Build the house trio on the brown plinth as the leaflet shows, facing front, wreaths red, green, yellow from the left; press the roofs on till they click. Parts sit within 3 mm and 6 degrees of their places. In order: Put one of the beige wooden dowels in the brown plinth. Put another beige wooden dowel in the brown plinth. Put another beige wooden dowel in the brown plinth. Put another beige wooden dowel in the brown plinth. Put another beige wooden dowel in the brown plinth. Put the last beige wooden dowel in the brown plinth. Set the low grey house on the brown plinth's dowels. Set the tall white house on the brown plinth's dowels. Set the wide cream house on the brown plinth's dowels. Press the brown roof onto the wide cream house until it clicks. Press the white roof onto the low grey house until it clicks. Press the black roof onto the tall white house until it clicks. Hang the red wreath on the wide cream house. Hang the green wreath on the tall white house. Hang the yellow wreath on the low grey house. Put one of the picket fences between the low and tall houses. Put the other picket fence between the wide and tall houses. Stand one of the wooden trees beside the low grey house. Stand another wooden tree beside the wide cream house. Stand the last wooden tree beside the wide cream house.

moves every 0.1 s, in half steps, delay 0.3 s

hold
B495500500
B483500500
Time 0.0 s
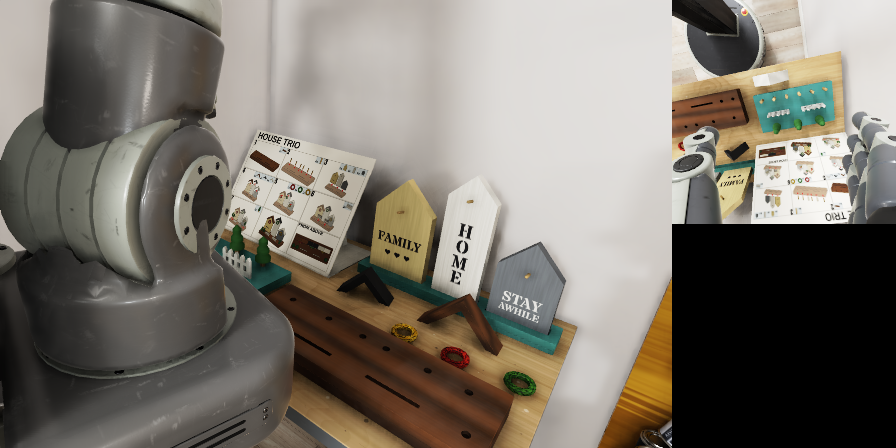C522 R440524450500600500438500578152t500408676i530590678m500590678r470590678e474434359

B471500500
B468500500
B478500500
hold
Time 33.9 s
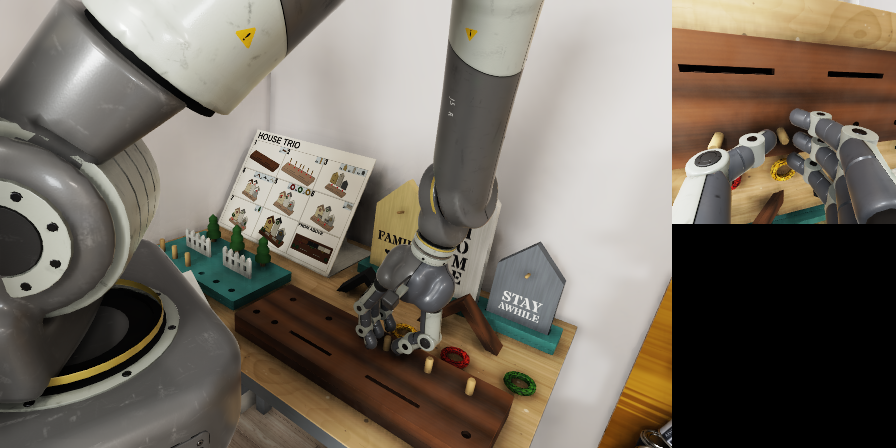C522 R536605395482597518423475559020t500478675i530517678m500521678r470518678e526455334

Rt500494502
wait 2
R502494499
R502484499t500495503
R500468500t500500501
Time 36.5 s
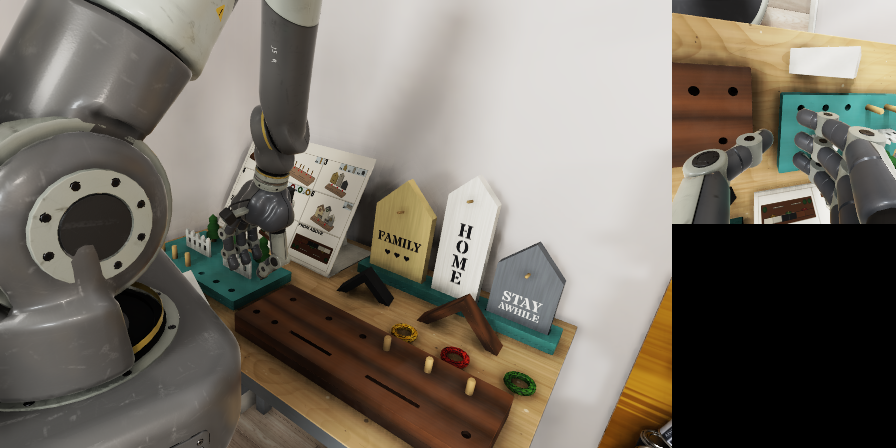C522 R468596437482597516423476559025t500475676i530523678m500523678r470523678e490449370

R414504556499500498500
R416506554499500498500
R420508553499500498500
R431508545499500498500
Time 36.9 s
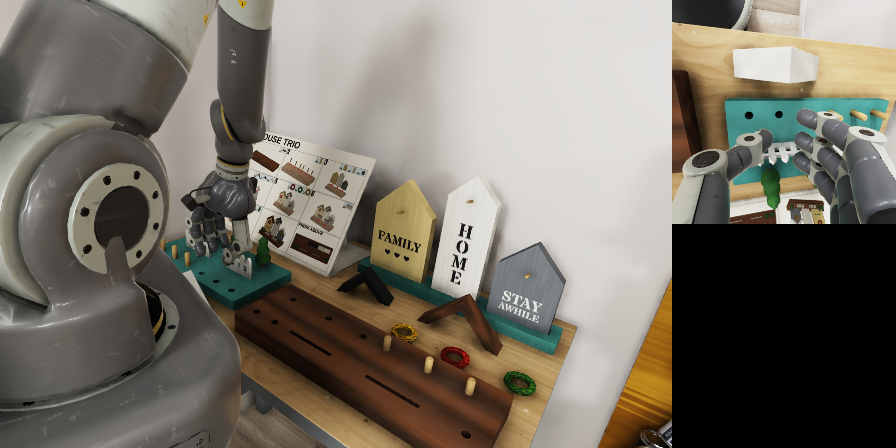C522 R449597450483598513422478559025t500475676i530523678m500523678r470523678e477453380

R447508533499500498500
R466508521499500498500
R483508513
R494506505
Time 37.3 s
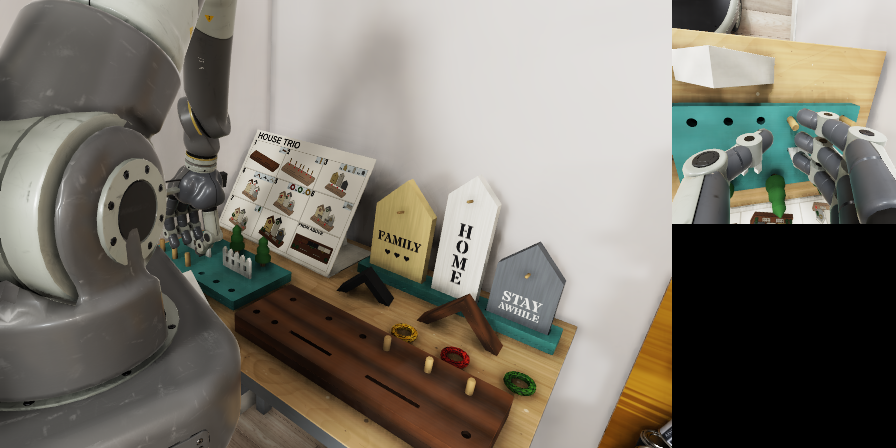C522 R433599459484598511422481560025t500475676i530523678m500523678r470523678e466459388

R498500501
hold
hold
R500508500
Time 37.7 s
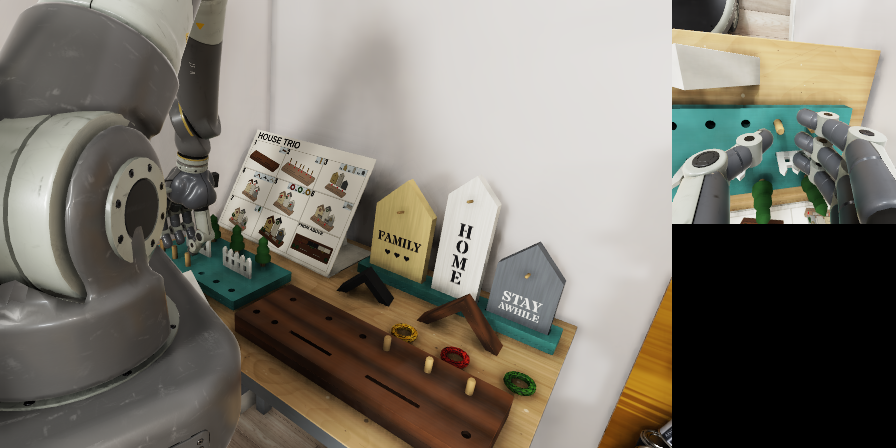C522 R431601461485598511422481560025t500475676i530523678m500523678r470523678e464461389

R500516500t500505500i500495500m500495500r500495500
R501524502m500494500
R501528502t500505500i500494500m500494500r500494500
R502526499t500505500i500494500m500494500r500494500
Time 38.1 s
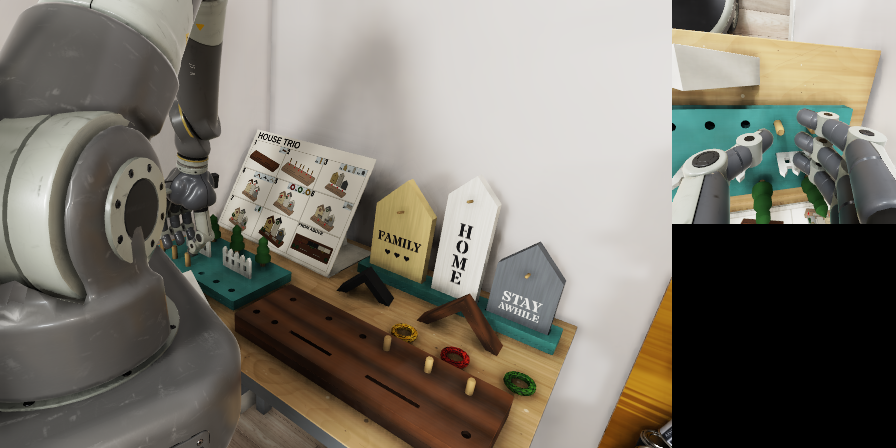C522 R431602461485598511422481560024t500475676i530523678m500522678r470523678e464462390

R502518499t500505500i500494500m500494500r500494500
R502510499t500505500i500494500m500494500r500494500
Rt500501500i500494500m500498500r500494500
Ri500494500m500499499r500494500
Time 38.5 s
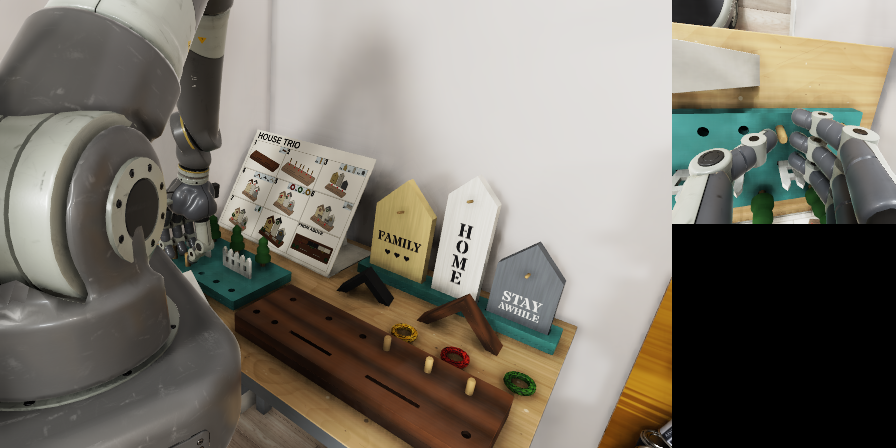C522 R431607461485598511422481560011t500481676i530515678m500515679r470515678e464465393

Rt500502499i500499499m500496498r500499499
Rt500506498i500499499m500495498r500499499
Rt500509497i500498498m500493498r500498498
Rt500511496i500497499m500492498r500497499
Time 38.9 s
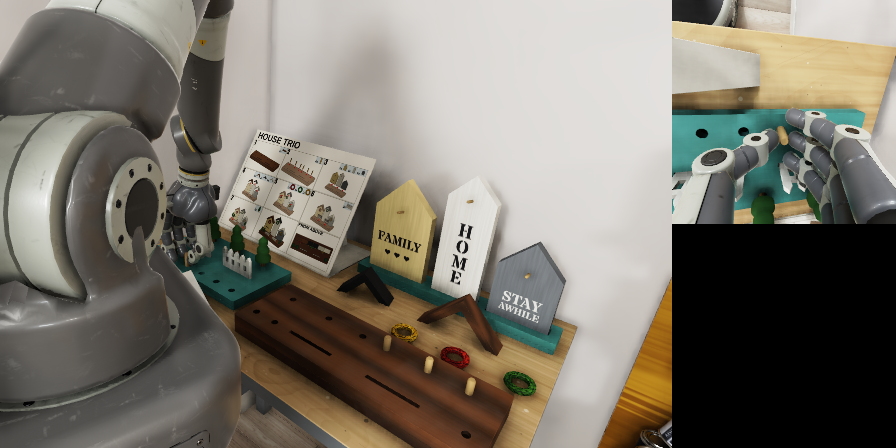C522 R431608461485598511422481560009t500482676i530509678m500515679r470509678e464465393

Ri500497499m500491497r500497499
hold
Rm500489496
R500498500
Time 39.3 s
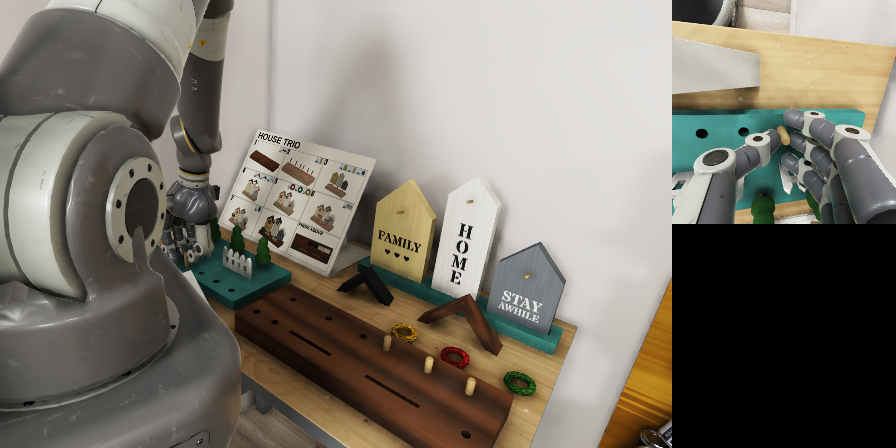C522 R431608461485598511422481560007t500485675i530507677m500516679r470507677e464465393

R500490500i500499500r500499500
R500480500
R502472496
R505470494
R522470483
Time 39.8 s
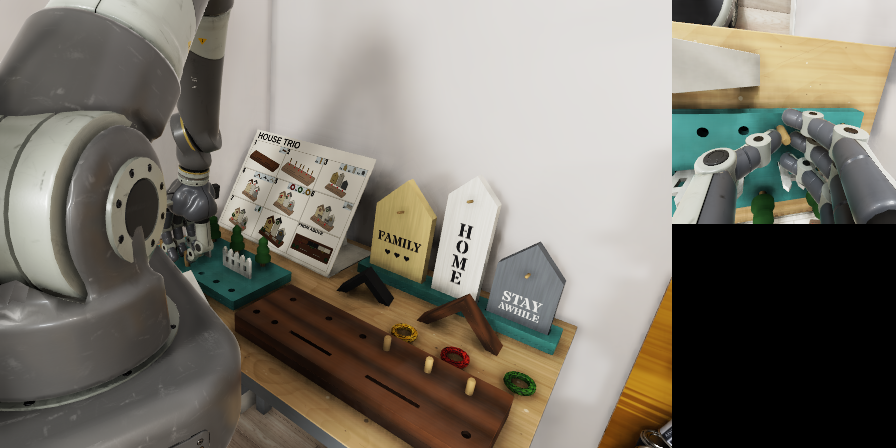C522 R431606461485598511422481560007t500485675i530506676m500516679r470506676e464464392

R541476468497500500500
R563480454
R578484443497498500500e538468461
R587488439496498501500
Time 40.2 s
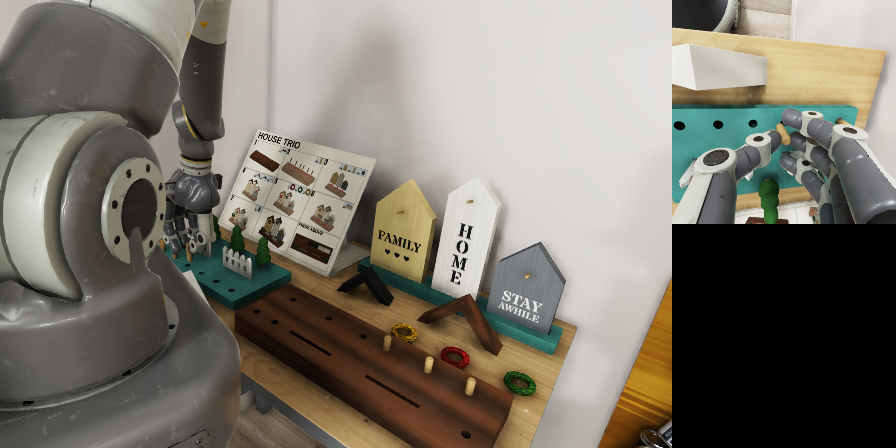C522 R436600457485598511422481560007t500485675i530506676m500516679r470506676e468458387

R591490441
R592490442496500498500
R593492444496500498500
R594492446
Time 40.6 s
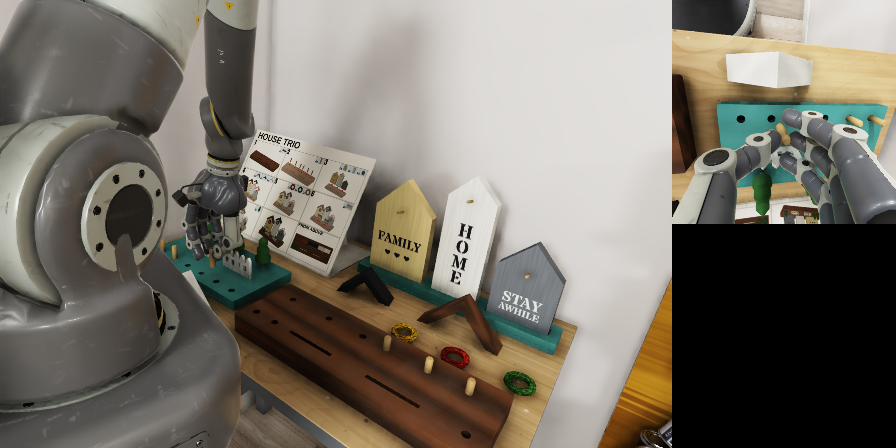C522 R454597445485598509422482559007t500485675i530506676m500516679r470506676e478452378

R598494448m500488496
R600494449
R597496449
R597498449
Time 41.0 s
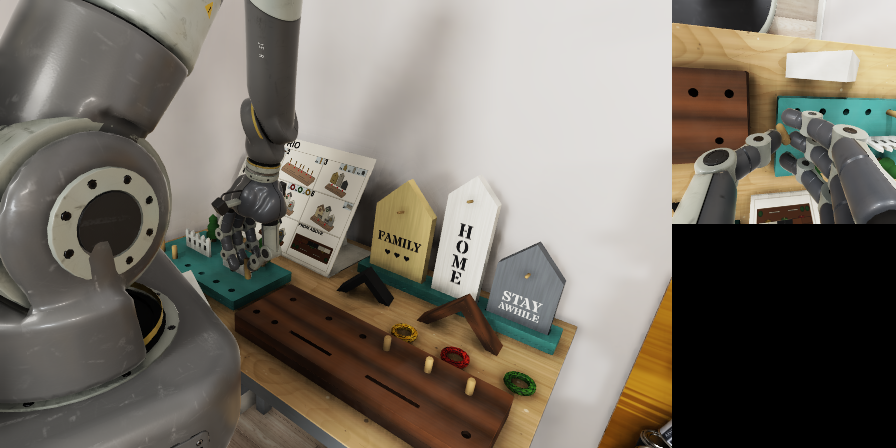C522 R476595433485599508421483560007t500485675i530506676m500515679r470506676e488447368

R598500448500502500500
R594502446
R593502444502500499500
R590504444503500500500
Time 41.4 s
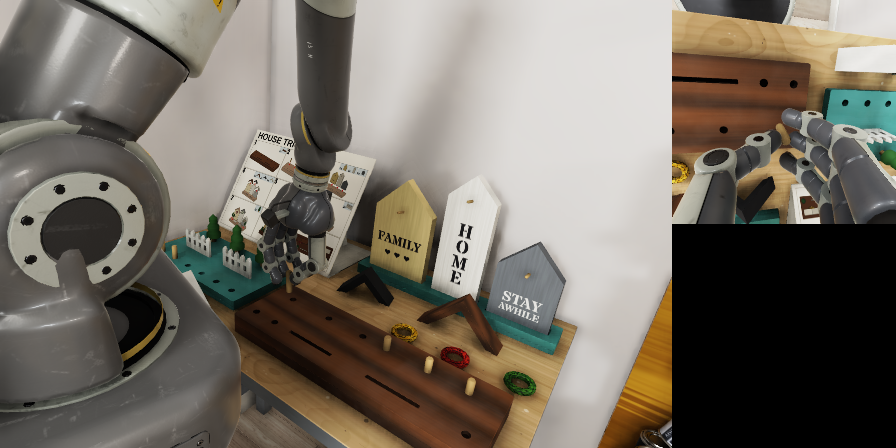C522 R497594422485599509422483560007t500485675i530506676m500515679r470506676e499446358

R588508443
R575510450
R556510462502500499500e521506479
R538510474
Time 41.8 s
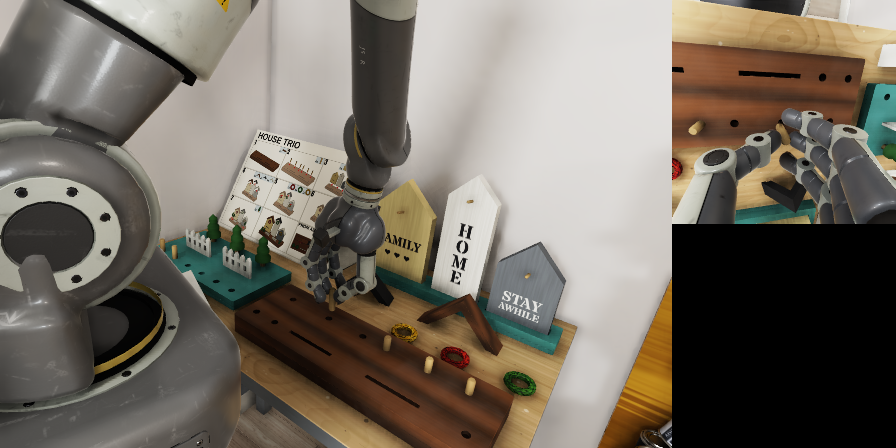C522 R517595409484598510422481560007t500485675i530506676m500515679r470506676e509447348

R522508486
R511506494
hold
hold
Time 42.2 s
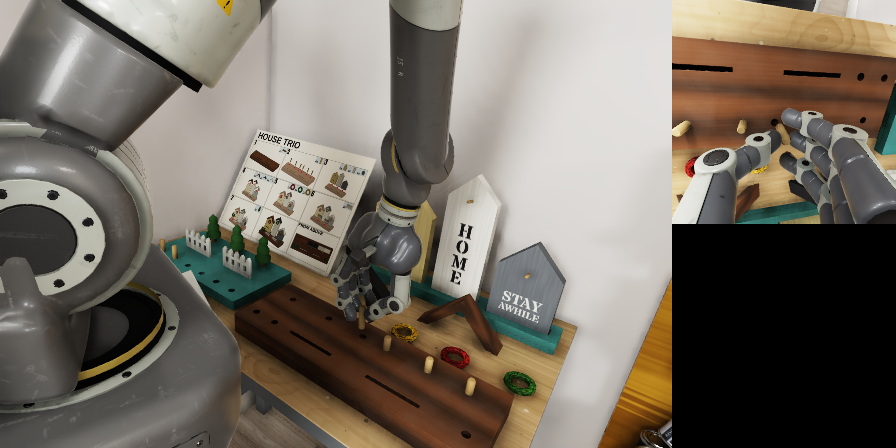C522 R527598403485598511422481560007t500485675i530506676m500515679r470506676e513448345

hold
R500502500501500502500
R500506500504502505500
R502508499506502505500t500507498m500487495
R502508499506500505500
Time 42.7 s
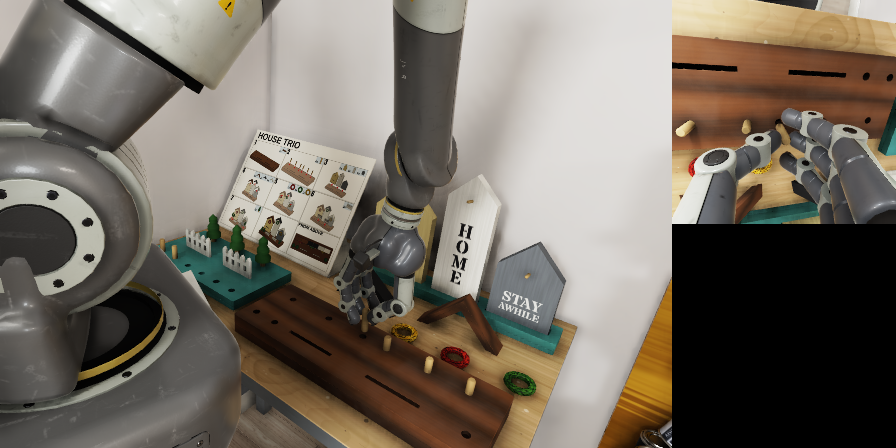C522 R527598403485598511422481560007t500485675i530506676m500515679r470506676e514449345

R500512497504500505500
R502514499
R500514500
R498510501
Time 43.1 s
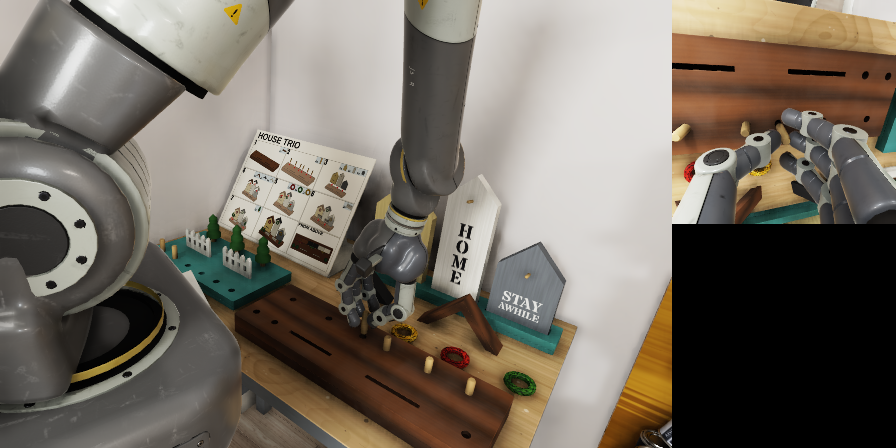C522 R527600403481597515423476559007t500485676i530506676m500515679r470506676e518451342

R498506501
R500502500
hold
hold
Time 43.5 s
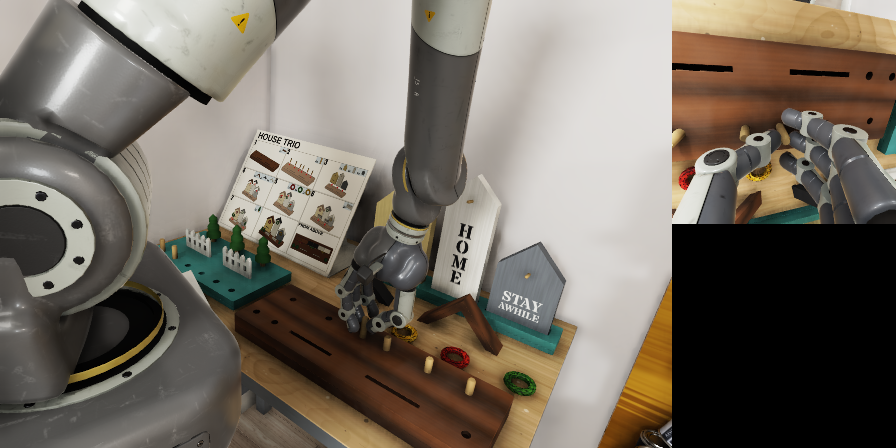C522 R527602403481597515423475559007t500485676i530506676m500515679r470506676e519452343

R500506500
R500512500
R498514501
R498514501t500506498i500499500m500490497r500499500
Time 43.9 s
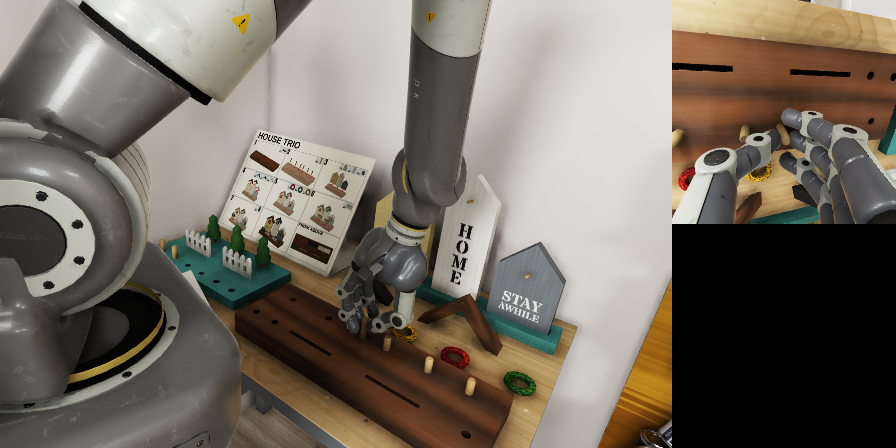C522 R527603403481597515423476559007t500485676i530506676m500515679r470506676e520453343

Rt500502499i500499500m500497499r500499500
Rt500499500i500501500m500501500r500501500
Rt500498500i500503500m500502500r500503500
Rt500496500i500505500m500503499r500505500
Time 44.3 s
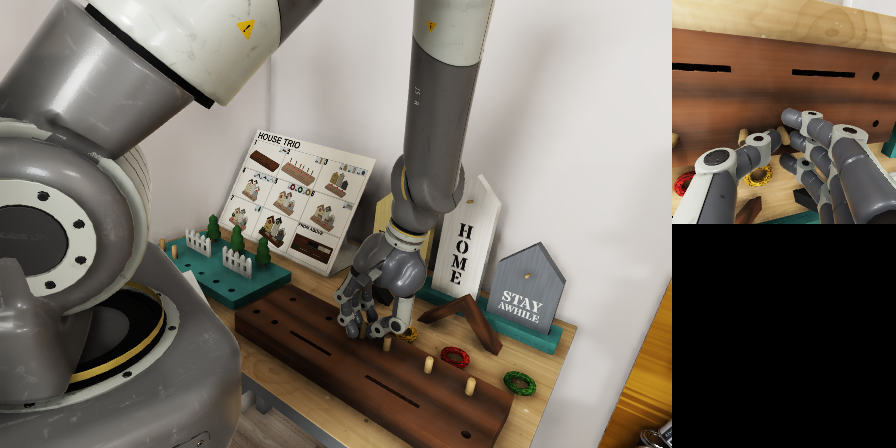C522 R527605403481597515423476559007t500485676i530505676m500515680r470505676e521454344

Rt500495500i500505500m500504499r500505500
Rt500491500i500511501m500505499r500511501
Rt500491500m500502499r500510501
Rt500490500i500508501r500508501
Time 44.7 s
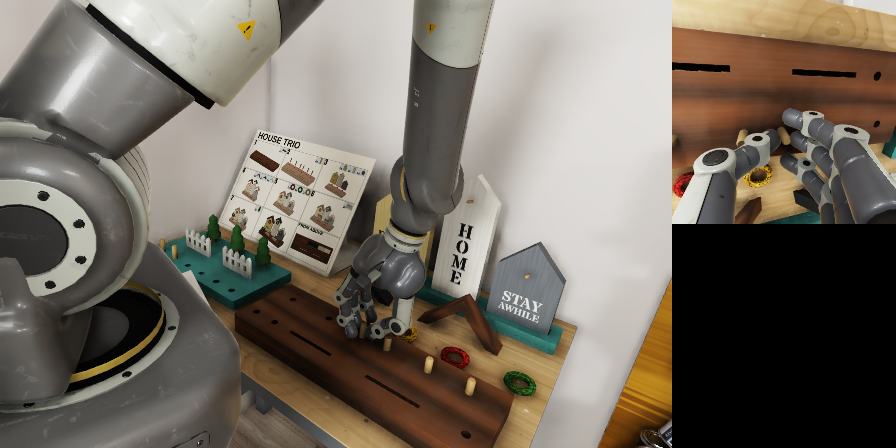C522 R527605403481597515423476559011t500483676i530508676m500518679r470508676e521454344

Rt500491501i500504501r500504501
Rt500491502m500499500
Rt500491502
hold
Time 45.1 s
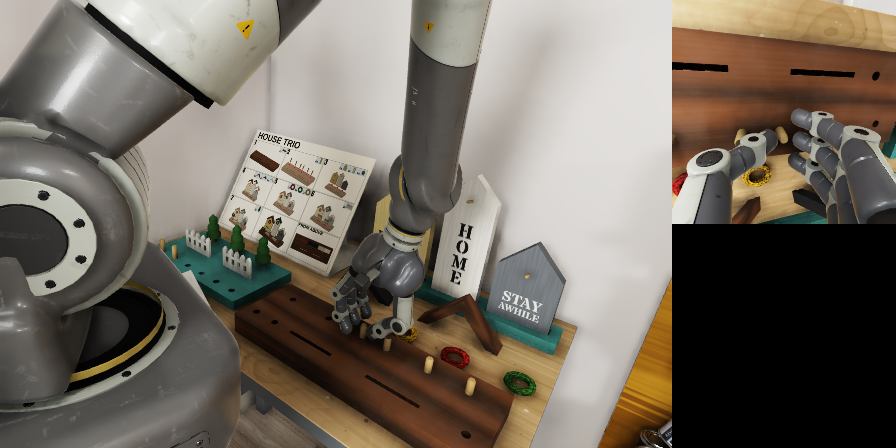C522 R527605403481597515423476559018t500479674i530519678m500521678r470519678e520454345

Rt500491503
hold
R504502495t500491503
R505496494
R505486494
R503470498
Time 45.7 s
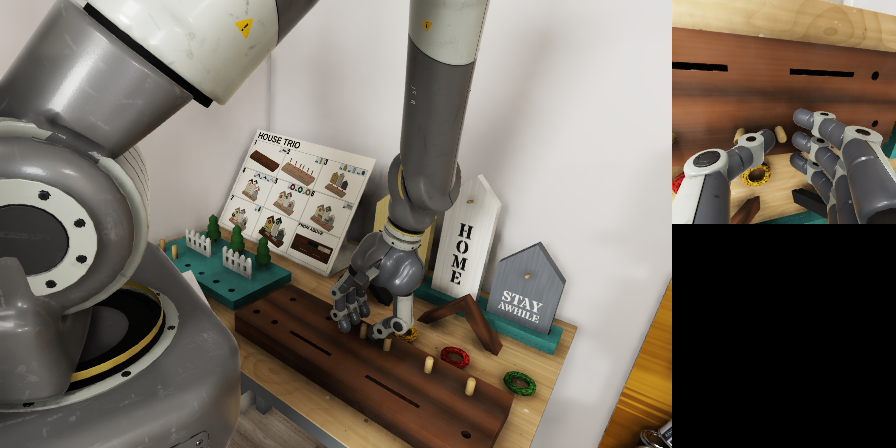C522 R526605403481597515423476559020t500477675i530519678m500520678r470519678e520454345

R498458501
R488460507t500503500
R473470518t500507499
R454478532t500508499
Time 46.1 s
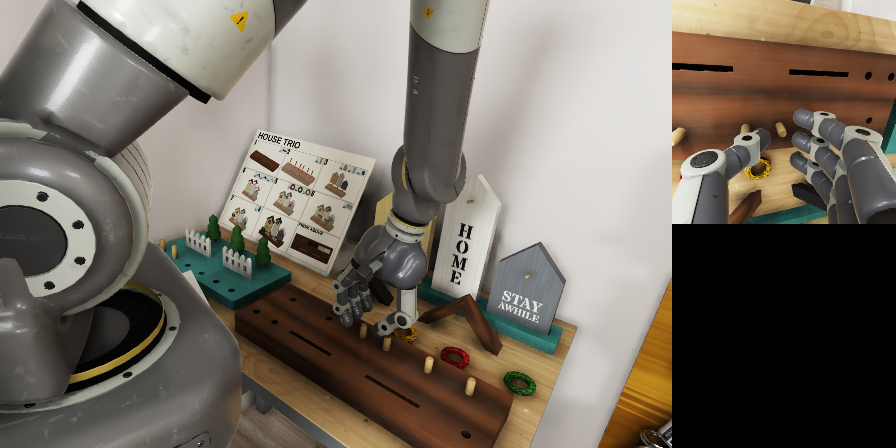C522 R527599403481597515423476559027t500470677i530519678m500520678r470519678e517450341

R436484544
R422490550t500503499
R414496556
R411500555
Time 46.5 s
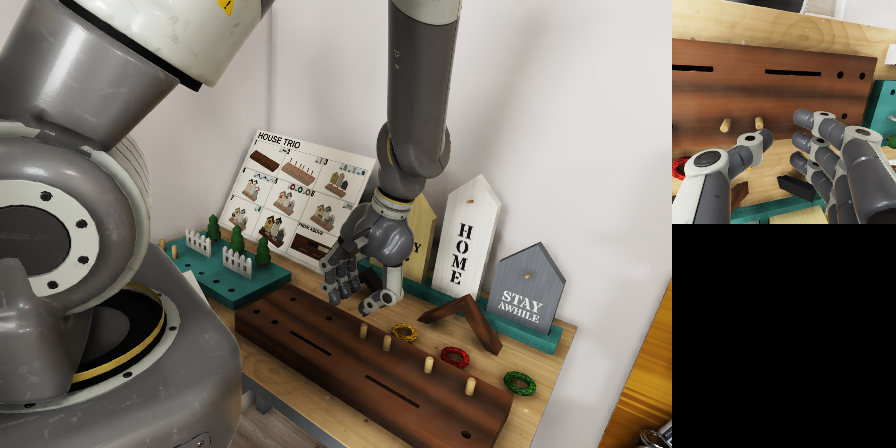C522 R517593409481597515423476559020t500476677i530519678m500520678r470519678e511446344

R411502555502498499500t500497500i500504500m500504500r500504500
R411504555
R411506555m500503500
R410508554
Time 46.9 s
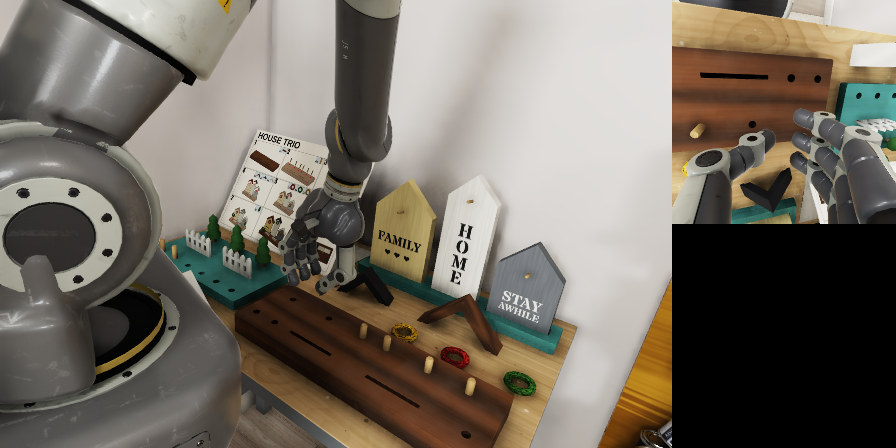C522 R498593421481597515423476559020t500477676i530520678m500520678r470520678e503446353

R410506554e452508552
R410506554
R410506554500500500500
R412506552
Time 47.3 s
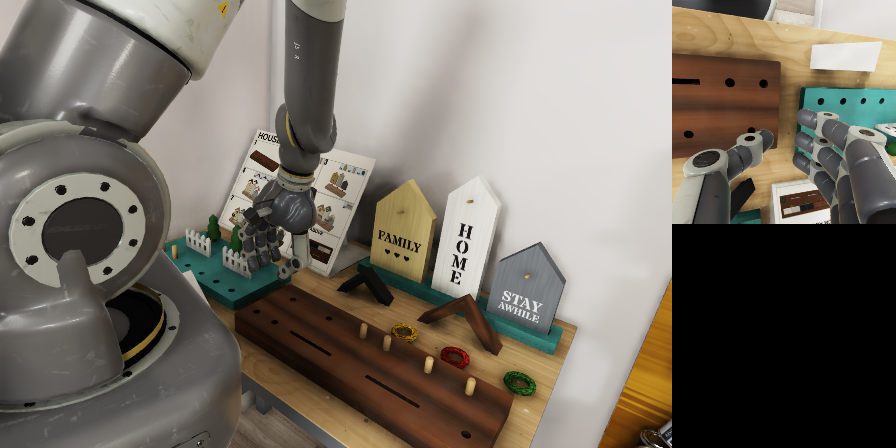C522 R478595433481597515423476559025t500475676i530523678m500523678r470523678e493447365

R410504554499500498500
R410504554
R411504555
R412504557499500498500
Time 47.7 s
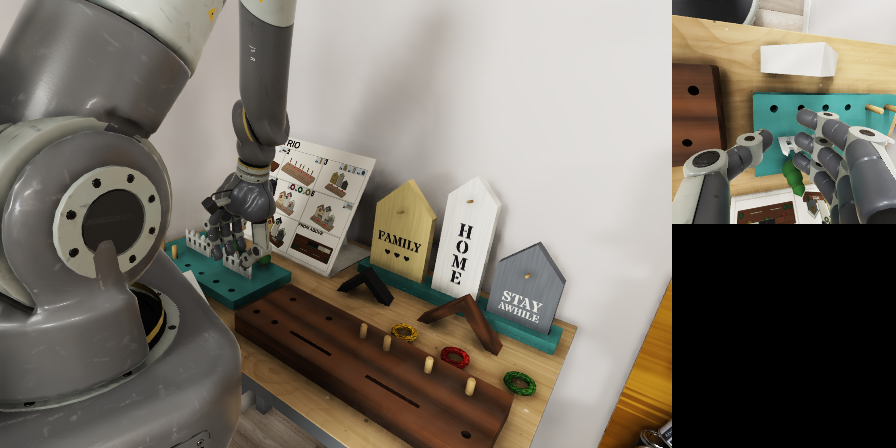C522 R458596445482597514423477559025t500475676i530523678m500523678r470523678e482451376

R412502557
R414504556499500498500
R420508551
R433508544500500497500
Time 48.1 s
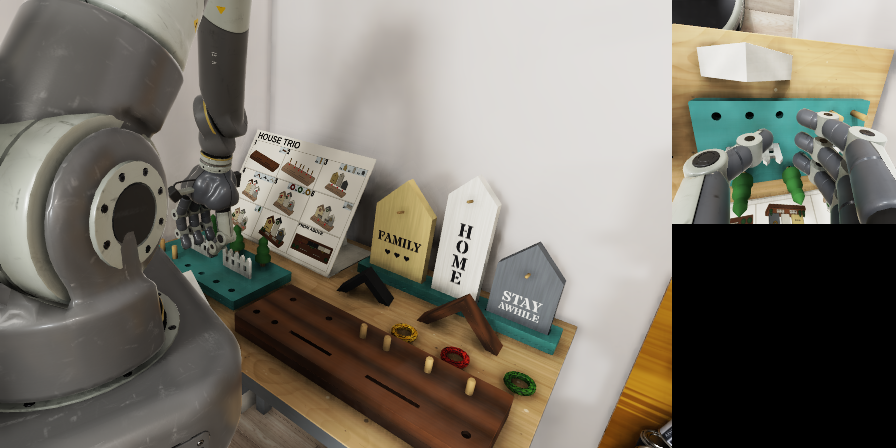C522 R439597457483598512422479559025t500475676i530523678m500523678r470523678e469456385

R447510536
R465510524
R484510512500500500500
hold
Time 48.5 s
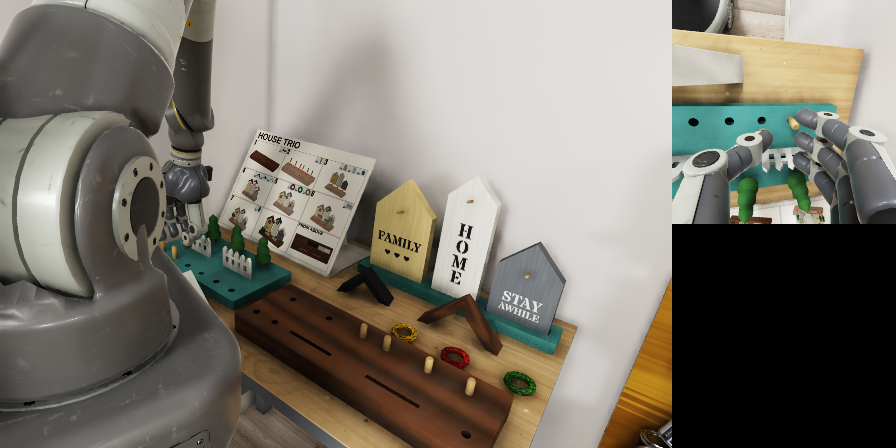C522 R423599467485598511422481560025t500475676i530523678m500523678r470523678e458463392

hold
R500500500
R500500500
hold
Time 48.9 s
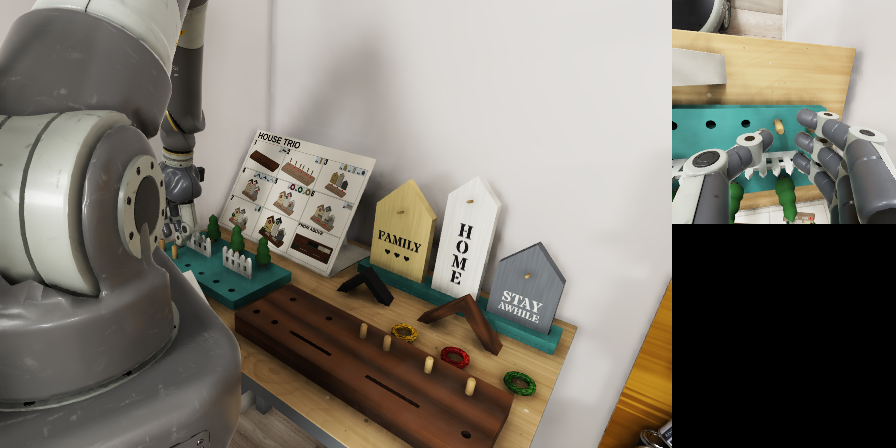C522 R421600469485598511422481560025t500475676i530523678m500523678r470523678e457465393

R500506500
R502514499t500505500i500496500m500495500r500496500
R502526499t500506500i500495500r500495500
R501530502i500495500m500495500r500495500
R501526502t500506500i500495500m500494500r500495500
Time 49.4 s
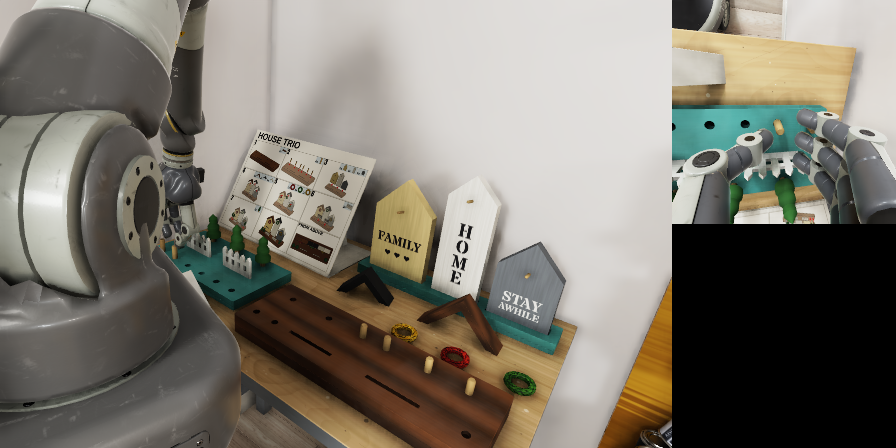C522 R421602469485598511422481560024t500475676i530523678m500523678r470523678e457466394

R500518500t500506500i500495500m500494500r500495500
Rt500506500i500495500m500494500r500495500
R500502500t500501500i500495500m500499500r500495500
Ri500495500r500495500
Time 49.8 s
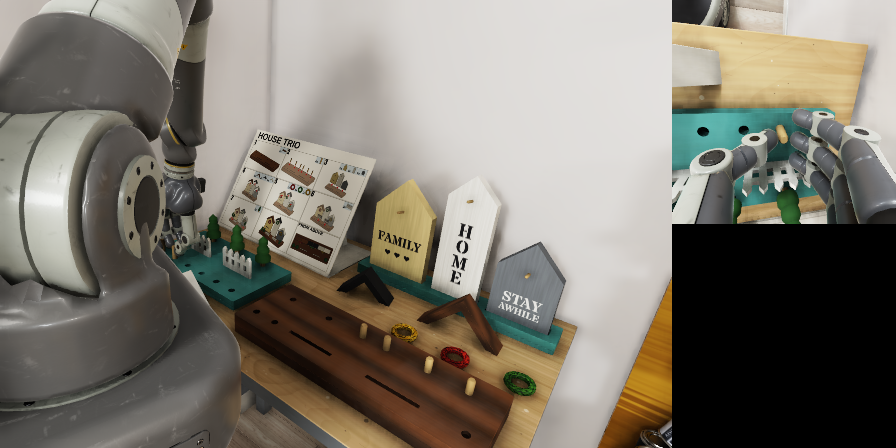C522 R421608469485598511422481560010t500482676i530516678m500516679r470516678e457469396

Ri500495500r500495500
Ri500495500m500499499r500495500
Rt500504499i500500499m500497499r500500499
Rt500507497i500499499m500495498r500499499
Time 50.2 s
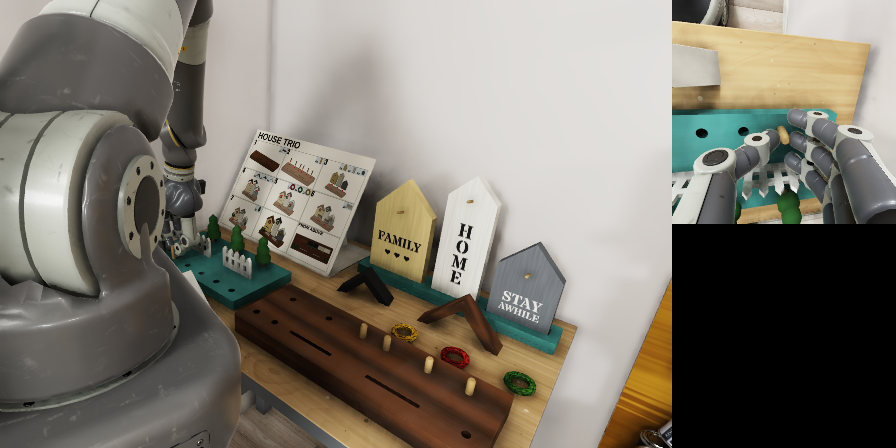C522 R421608469485598511422481560010t500483676i530511678m500516679r470511678e457470396

Rt500506498i500501499r500501499
hold
Rr500499500
Ri500499500m500494498
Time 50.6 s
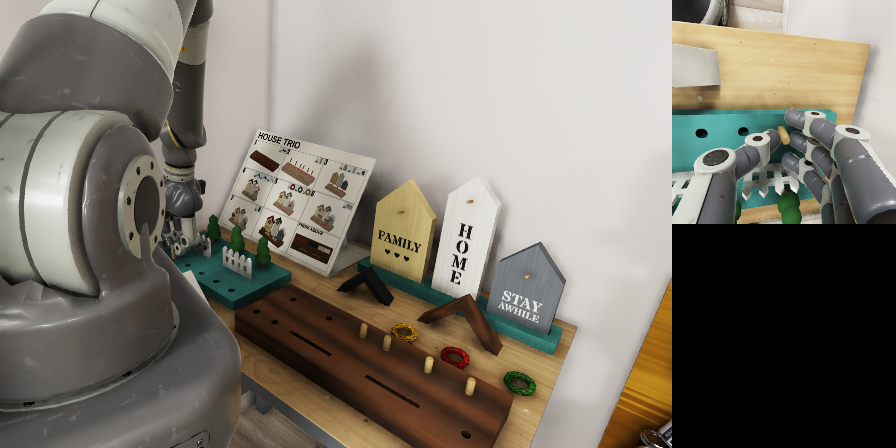C522 R421608469485598511422481560008t500485676i530509677m500516679r470509677e457470396

R499492498t500505498r500499500
R499482498
R502472499
R505468496
R517468487
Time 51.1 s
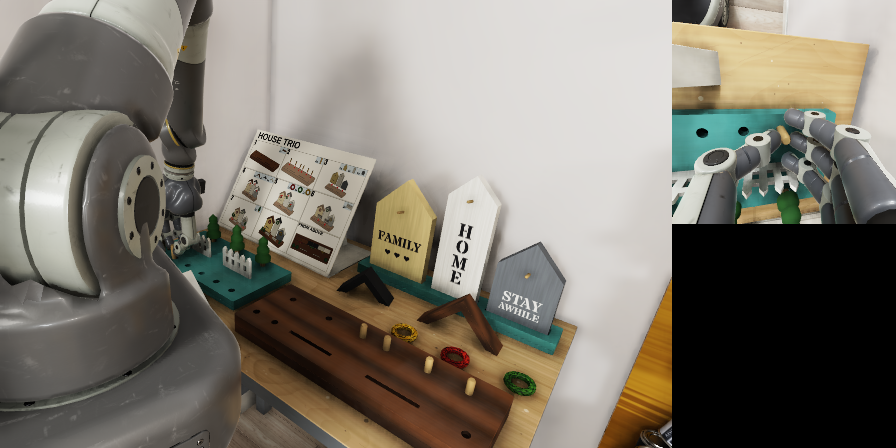C522 R421606469485598511422481560008t500485676i530508677m500516679r470508677e457468395

R535474473t500506498
R555476460
R570480449497498500500m500493498e536462465
R579484442
